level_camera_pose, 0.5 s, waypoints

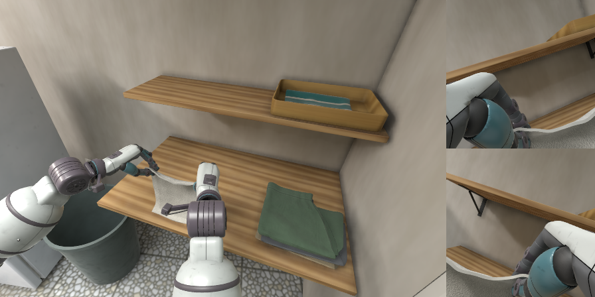R -58 511 528, -15 79 59, 19 -57 80, 0, tips 21 47 155, 29 65 155, 6 63 155. L -251 511 597, 51 78 37, -35 58 -74, 0, tips 22 -45 154, 31 -63 155, 6 -61 154. Base. Camera 1504, 1 57 82, 100 -2 0
R485628382485579559519443580000t500500500i500500500m500500500 L437628399551578537465558426000t500500500i500500500m500500500 B500500500

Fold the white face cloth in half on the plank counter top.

R489633393485579559519444580000t502522492i500486495m501493496 L441633410551578537465558426000t501479492i498514494m501506497
